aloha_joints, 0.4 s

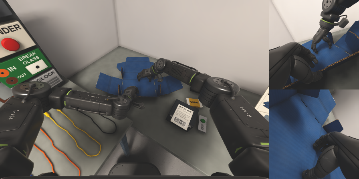R joints 73 21 -87 53 107 -45 -66, 655 -71 15, 24 -2 -97, 17 99 2, 62, tips 10 3 104, 17 78 105, 3 78 105, -11 79 102, -23 80 90. L joints 74 31 -104 122 3 -74 117, 481 -14 70, 34 -36 -87, -94 -3 -35, 18, tips 12 -24 104, 17 -56 105, 3 -54 105, -10 -54 102, -23 -56 92. Torso joints 677. Base. Head 0 50. Camera 125 1 543, 65 0 -76, 0 -100 0
[1.289, 0.532, -1.821, 2.129, 0.057, -1.297, 2.046, 0.23, 0.012, -0.024, 0.104, 0.017, -0.056, 0.105, 0.003, -0.054, 0.105, -0.010, -0.054, 0.102, -0.023, -0.056, 0.092, 1.278, 0.365, -1.524, 0.917, 1.869, -0.789, -1.155, 0.77, 0.010, 0.003, 0.104, 0.017, 0.078, 0.105, 0.003, 0.078, 0.105, -0.011, 0.079, 0.102, -0.023, 0.080, 0.090, 0.677, 0.000, 0.000, 0.000, 0.000, 0.872]

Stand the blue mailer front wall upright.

[1.250, 0.499, -1.826, 2.050, 0.025, -1.257, 2.052, 0.09, 0.012, -0.029, 0.104, 0.017, -0.050, 0.105, 0.003, -0.046, 0.105, -0.010, -0.045, 0.103, -0.023, -0.047, 0.092, 1.259, 0.342, -1.523, 0.867, 1.872, -0.790, -1.189, 0.79, 0.012, 0.001, 0.104, 0.018, 0.077, 0.105, 0.003, 0.078, 0.105, -0.011, 0.079, 0.102, -0.023, 0.080, 0.089, 0.676, 0.000, 0.000, 0.000, 0.000, 0.872]
